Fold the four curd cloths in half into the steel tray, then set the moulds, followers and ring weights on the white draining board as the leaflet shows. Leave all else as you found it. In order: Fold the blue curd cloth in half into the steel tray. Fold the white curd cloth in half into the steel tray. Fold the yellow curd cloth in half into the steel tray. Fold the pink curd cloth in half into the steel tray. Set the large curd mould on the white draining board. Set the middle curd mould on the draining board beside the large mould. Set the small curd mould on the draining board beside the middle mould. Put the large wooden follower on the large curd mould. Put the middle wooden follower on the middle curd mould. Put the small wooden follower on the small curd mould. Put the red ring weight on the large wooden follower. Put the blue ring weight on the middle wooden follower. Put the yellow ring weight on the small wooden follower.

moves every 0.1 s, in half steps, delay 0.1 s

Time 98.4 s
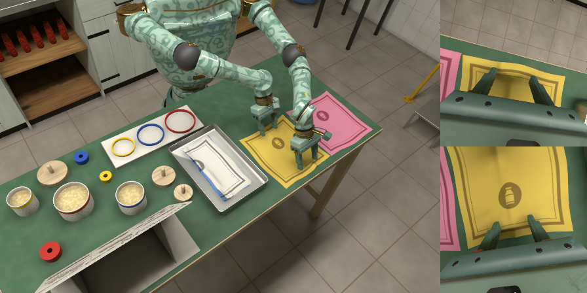C554 R563771464526591466422499438058e482695479 L597773426526591468422500437070e582719516

R501502504 L499504498
R499506502 L498508499
R498510501 L498516501
R498510501e497514497 L498516501
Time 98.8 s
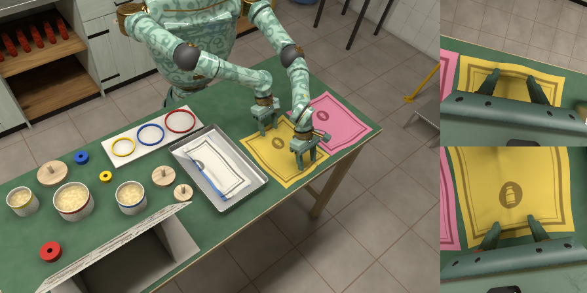C554 R563772465526591467422499437058e482695479 L596774425527591468422501437058e581719515

hold
hold
L501498502
hold
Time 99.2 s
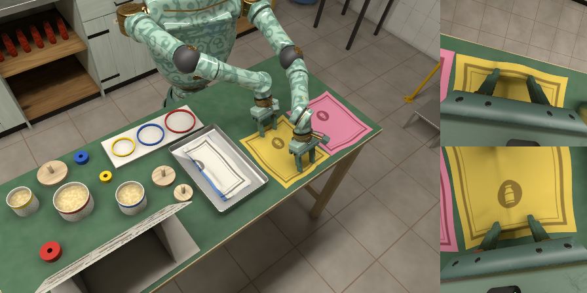C554 R563774465526591467422499438058e482697478 L596776425527591468422501437058e580720515

hold
L498500501
R500502500 L498502501
R501504502 L498504501
R500506500 L501504502
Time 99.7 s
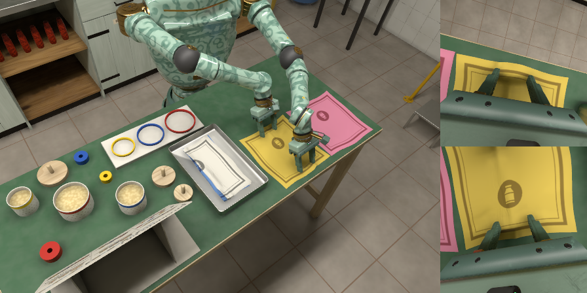C554 R563774465526591467422499437058e482697478 L596776425527591468422501437058e580720515

L501506502
hold
L500508500
hold
R500506500
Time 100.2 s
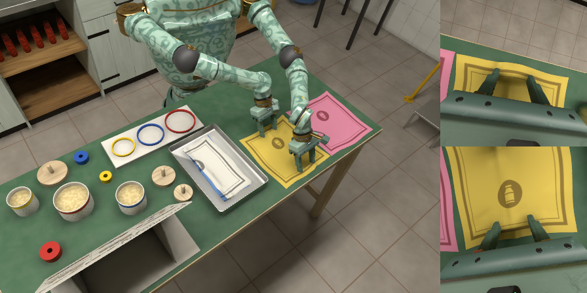C554 R563774465526591467422500438058e482697478 L596776425527591468422501437058e580720515

hold
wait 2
R500506500500500500494 L501506502501500502493
hold
L500508500
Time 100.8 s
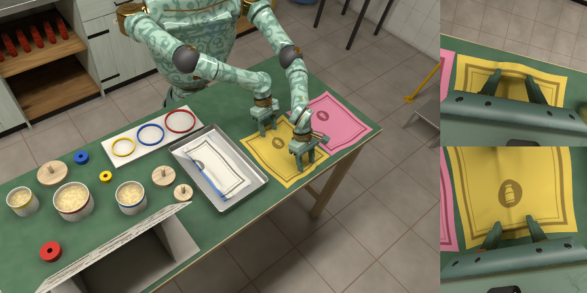C554 R563774465527590467422500438052e482697478 L596776425527591468422501437051e580720515

hold
R498506501499500502493 L498508501500500500494
hold
R498508499501500502500 L500506500
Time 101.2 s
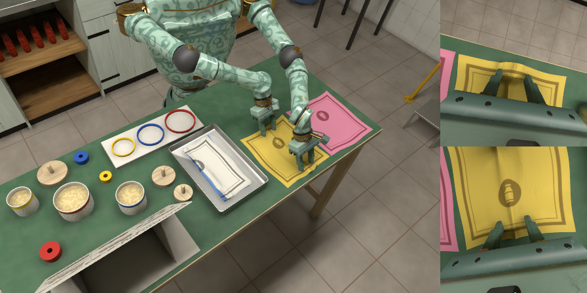C554 R563774465527590466422500437046e482697478 L596776425527591468422501437046e580720515

R498506499 L500506500501500502500
R498506499501500502494 L500508500501500502493
hold
hold
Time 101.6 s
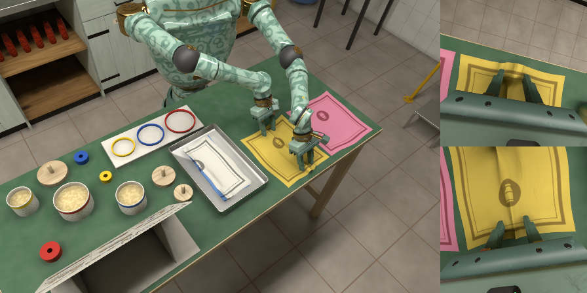C554 R563774465527590467422500437041e482697478 L596776425527591468422501437040e580720515

L498506501
R498506499501500502493 L498506501501500502493
L498508501
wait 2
R498506499500500500493 L498508499500500500493
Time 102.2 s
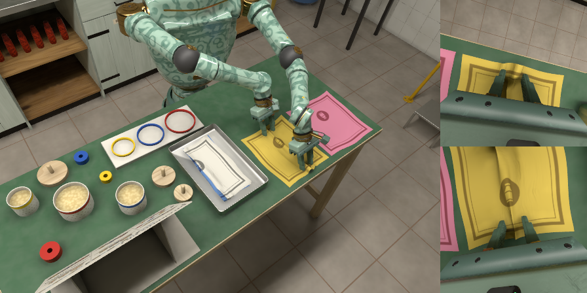C554 R563774465526591467422500437034e482697478 L596776426527591468422501437034e580720515

hold
hold
L498506501
R500508500501500502493 L498508501501500502494
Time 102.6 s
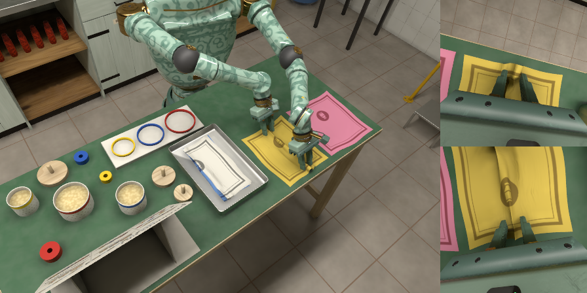C554 R563774465527590467422500437028e481697478 L596776425527591468422501437027e580720515

hold
R500506500
hold
R500506500500500500493 L498506501501500502492
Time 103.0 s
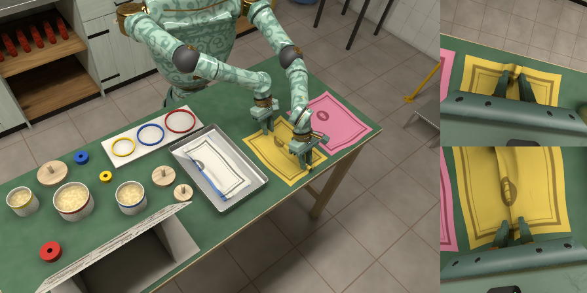C554 R563774465526591467422500437022e482697478 L596776425527591468422501437022e580720515

hold
L500508500
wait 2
R500508500501500502500
hold
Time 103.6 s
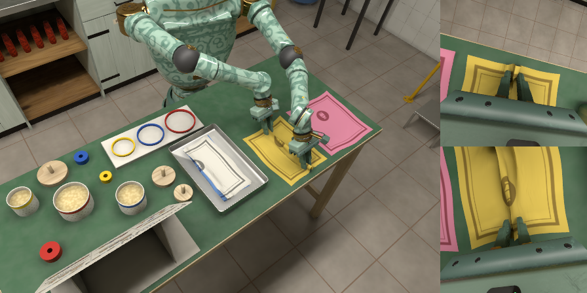C554 R563774465527590466422500437016e482697478 L596776425527591468422501437015e580720515

hold
R498508501500500500492 L500508500500500500492
R498508501500500500492 L500508500500500500492
R500508500501500502493
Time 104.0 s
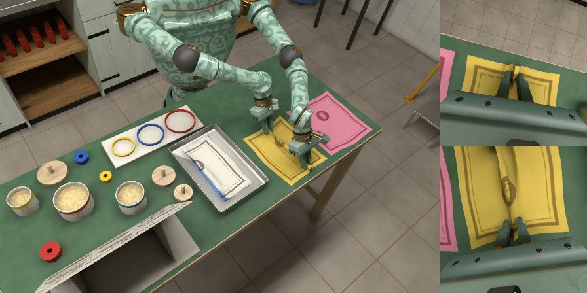C554 R563774465527590466422499437006e482697478 L596776425527591468422501437005e580720515

R500508500
hold
hold
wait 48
R500500500500500500500 L500500500500500500500
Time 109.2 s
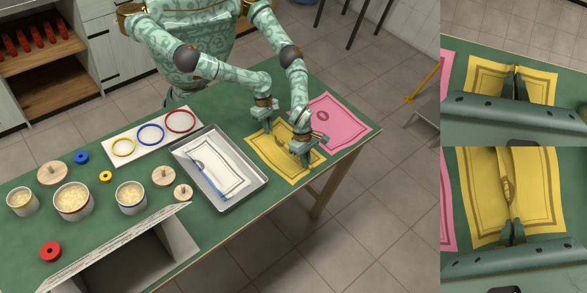C554 R563774465526590466422499437006e482697479 L596776425527591468422501437005e580720515

hold
R499500498500500500495 L502502499500500500495
R500500500
hold
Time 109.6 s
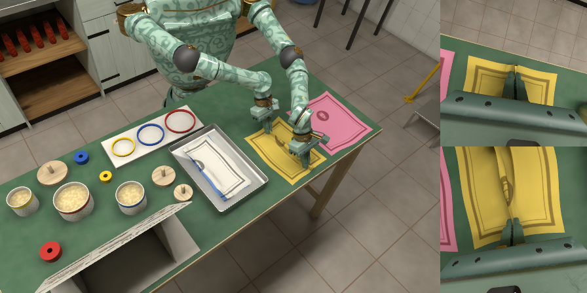C554 R563774465526590466422499437002e482697478 L596776425527591467422501437002e580720515

hold
L500500500
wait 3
R500500500500500500511 L500500500500500500510
hold
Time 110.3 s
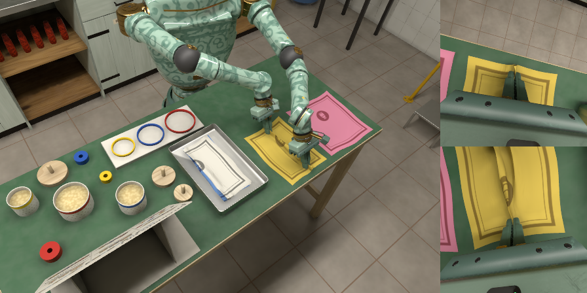C554 R563774465526590466422499437002e482697479 L596776425527591468422501437004e580720515

hold
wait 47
R500500500500500500494 L501500502500500500494
R500500500500500500494 L501500502500500500494
hold
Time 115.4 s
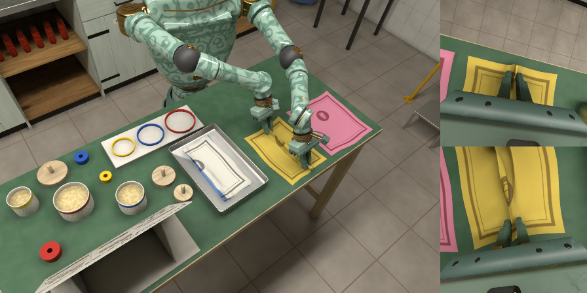C554 R563774465526590466422499437006e482697479 L596776425527591468422501437005e580720515

R500500500500500500495 L500500500500500500495
hold
hold
hold
hold
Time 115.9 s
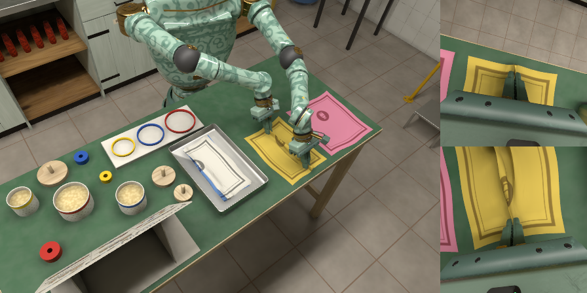C554 R563774465526591466422499437002e482697479 L596776425527591468422501437002e580720515

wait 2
R498494501 L499494502
R499488502502502499500 L499486502500502500500
R499476502502504499500 L499476502
R499468502 L499466502501502502500
R500460500500504500500 L501458502501504502500
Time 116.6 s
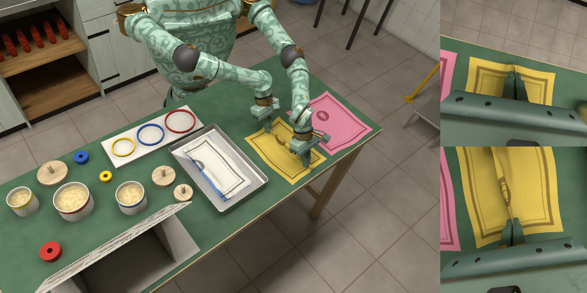C554 R563770465526591467421500439002e481694478 L596773425526591467422501438002e582719516

R500456500 L501454502500504500500
R501454502502504499500 L499454502500504500500
R499454502 L497452503
R496454507 L495452505500502500500
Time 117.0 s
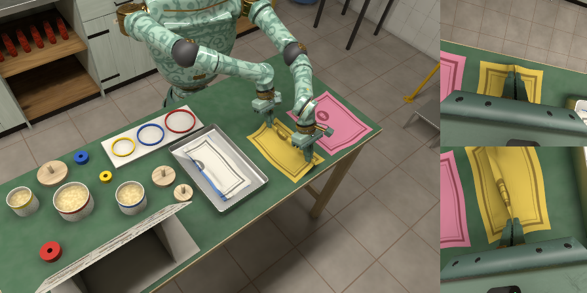C554 R563763465525591466420500440002e481690478 L596765426525591467420500440002e584716516

R491454513 L491452513
R487454520 L485454521
R484454525 L480454524
R479458531 L477458529500500500500
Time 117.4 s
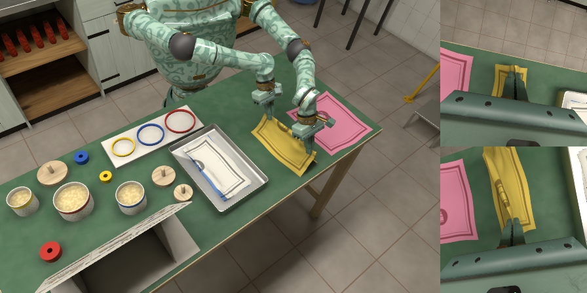C554 R562753467525591467420500440002e479682478 L594755428525591467420500441002e587713518

R478460533 L474460532
R477464537 L474466534
R477468537 L472470535
R479472535 L472474533
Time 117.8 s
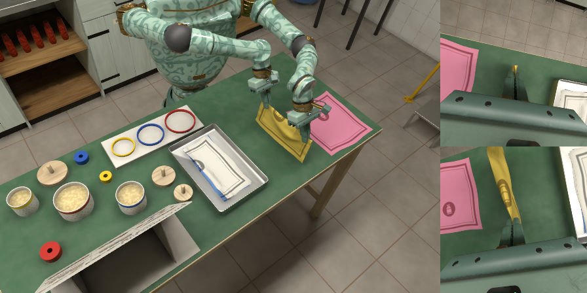C554 R557745474525591467420500441002e476675478 L589747434525591466420500441002e592712521

R480478533 L475478530
R483484528 L480484524
R487486522 L484488519
R493492512 L491492511
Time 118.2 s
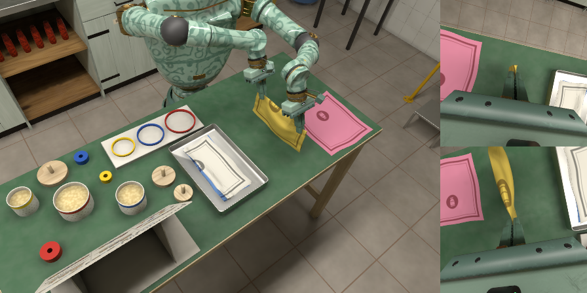C554 R553740481525591466420500440002e473669478 L584742440525591466420500440002e595710524

hold
R498498501
L498500501
hold
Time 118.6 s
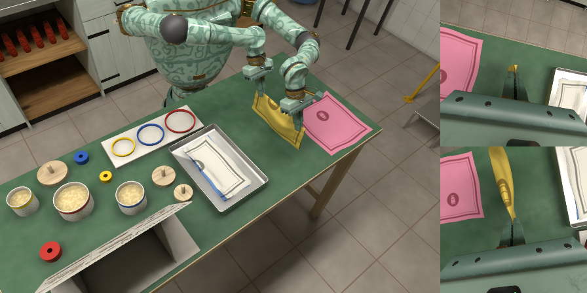C554 R552739482525591467420500440002e473668478 L583741441525591467420500440002e595710524

hold
hold
hold
hold
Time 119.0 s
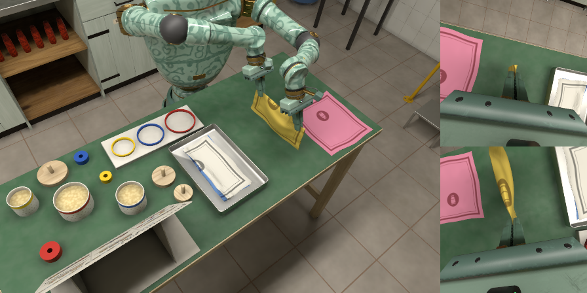C554 R552739482525591467420500440002e473668478 L583741441525591467420500440002e595710524

hold
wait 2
B502493500
B505481500
B509467500
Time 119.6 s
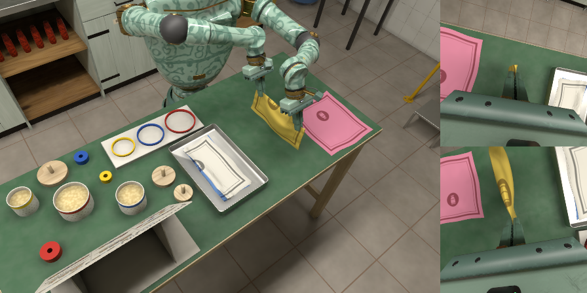C554 R551739482524591466420500440002e470668476 L582741440524591466420499440002e592710522

B512455500
B515446500
B516441500
B516442500
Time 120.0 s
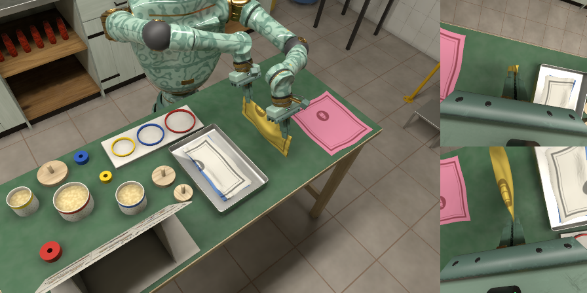C554 R537739471525591467420500441002e458668467 L568741430524591466420500440002e580710513

B515445500
B513453500
B510464500
B506478500
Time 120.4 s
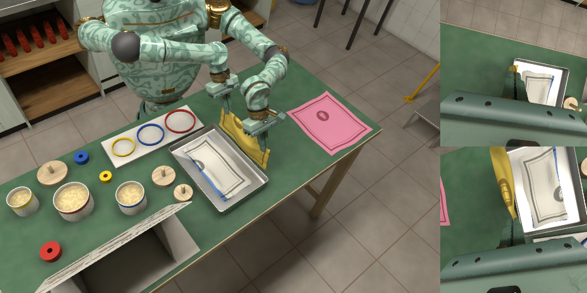C554 R516739455525591467420501440002e436668451 L547741414525591467420500440002e558710497

hold
hold
hold
hold
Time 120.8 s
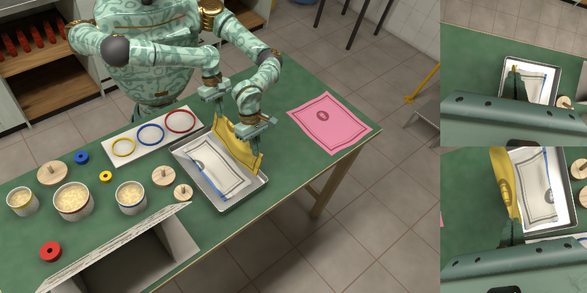C554 R514739454525591467420500440002e434668450 L544741412525591467420500440002e556710496

hold
hold
hold
hold
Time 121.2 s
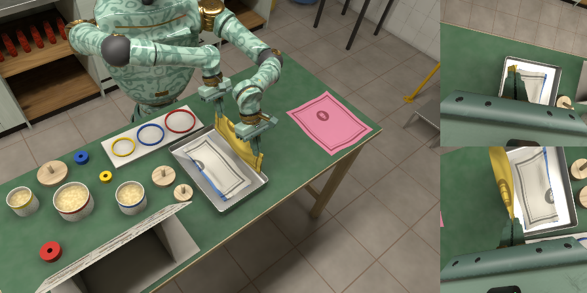C554 R513739453525591467420500441002e434668449 L544741412525591467420500440002e556710495

hold
hold
hold
hold
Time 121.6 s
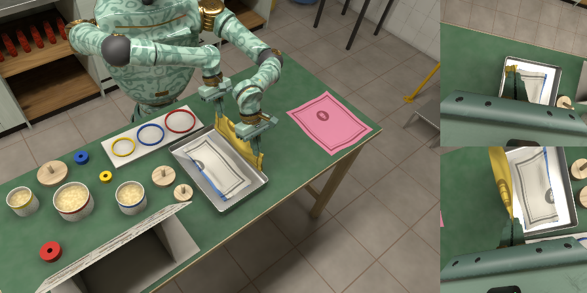C554 R513739454525591467420500440002e434668449 L544741412525591467420500440002e556710496

hold
hold
hold
hold
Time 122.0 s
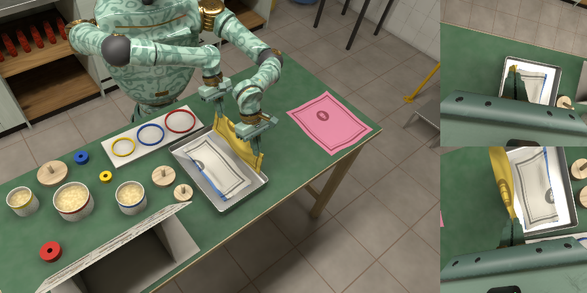C554 R514739454525591467420500440002e434668449 L544741412525591467420500440002e556710496

hold
hold
hold
hold
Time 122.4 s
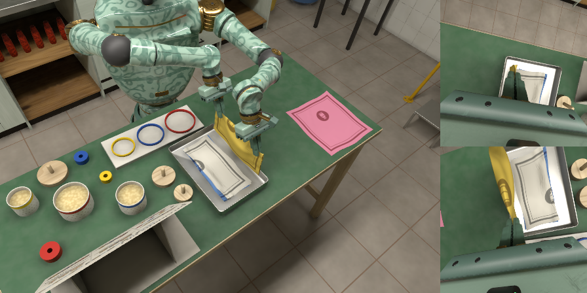C554 R514739454525591467420500440002e434668449 L544741412525591467420500440002e556710496

hold
hold
hold
hold
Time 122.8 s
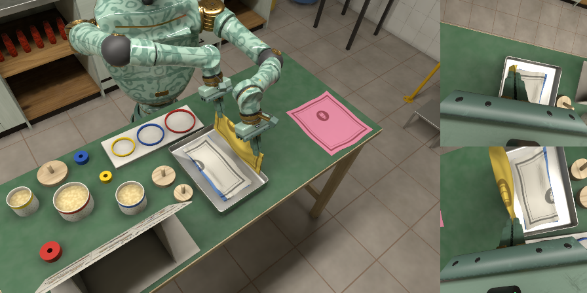C554 R514739454525591467420500440002e434668449 L544741412525591467420500440002e556710496

hold
hold
hold
hold
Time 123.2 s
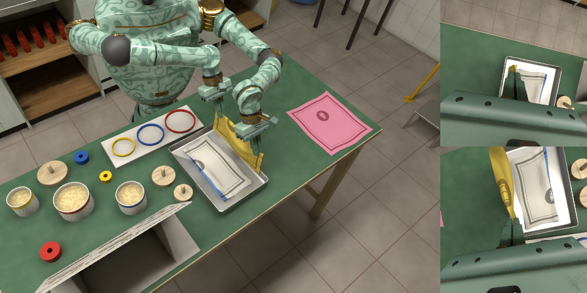C554 R514739454525591467420500440002e434668449 L544741412525591467420500440002e556710496

hold
hold
hold
R499504502 L500502500
R499508502 L498508501
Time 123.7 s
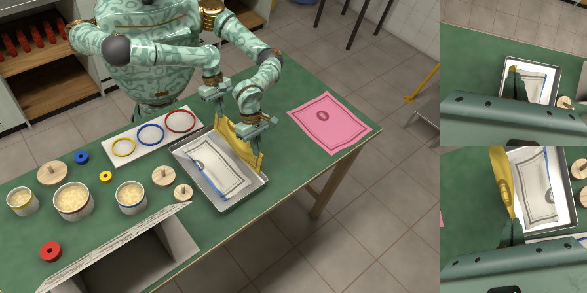C554 R513739454525591467420500441002e434668449 L544741412525591467420500440002e556710496

R498512501 L498512501
R498512501 L498512501
R498514501 L498512501
R498514501499500498500 L496514499498500499500
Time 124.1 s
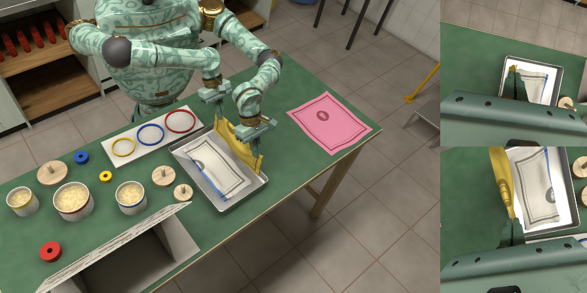C554 R513742454525591467420500441002e434669449 L544744412525591467420500440002e556711496

R496514499 L493514498
R493514496 L493514496
R487514491 L488512493
R483512490 L485512490
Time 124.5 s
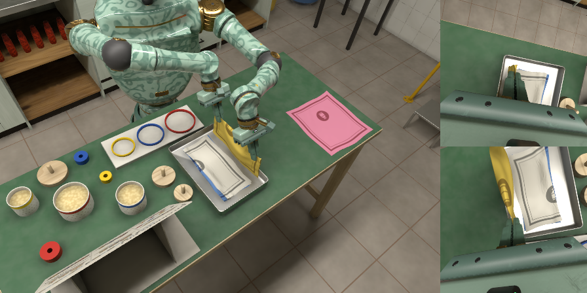C554 R512745452525591466420501441002e434671448 L542748411525591466420500441002e555713495

R480510489 L482510486
R480508489 L480508487501500498500
R480508487 L478508487
R477508486501500498500 L479506485
